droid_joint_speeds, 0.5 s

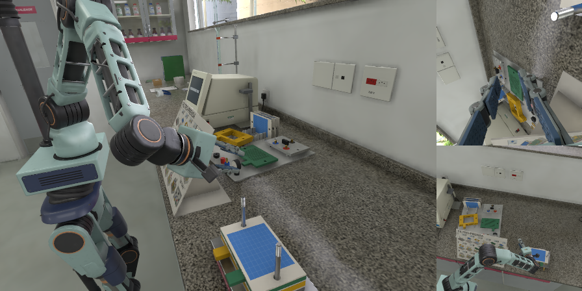R joints 50 41 -21 97 75 81 -45, 461 -356 211, 76 42 -50, -46 -22 -86, 33. Torso joints 450. Base. Camera 268 -865 498, 27 87 -41, 95 -32 -7

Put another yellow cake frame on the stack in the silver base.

[-0.52, -0.06, 0.06, -0.30, -0.25, -0.23, 0.79, 0.22, 0.000, 0.000, 0.000, 0.000]
